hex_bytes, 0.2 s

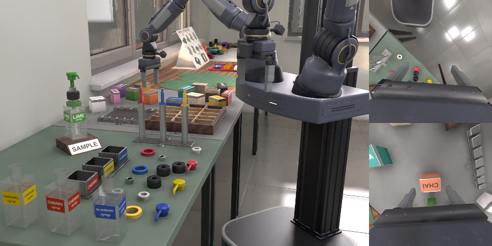R -163 397 1936, 0 100 0, -57 0 -82, 78. L 194 236 1143, 0 100 0, 49 0 -87, 110. Base. Camera 495, 0 29 96, 100 0 0

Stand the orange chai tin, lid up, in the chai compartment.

80080A9438008008004B4800800800800800800000800800800
